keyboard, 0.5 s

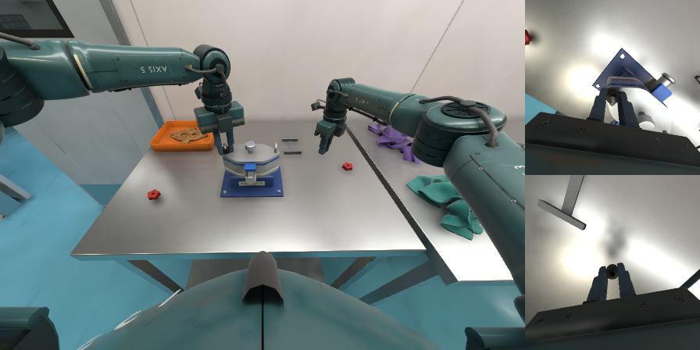R 229 390 530, 1 100 -1, 73 0 68, 18. L -105 299 409, -1 100 -1, 89 1 45, 20. Base. Head 0 45. Camera 436, 0 70 71, 100 0 0

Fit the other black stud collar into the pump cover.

R> x18 L> r1 z14
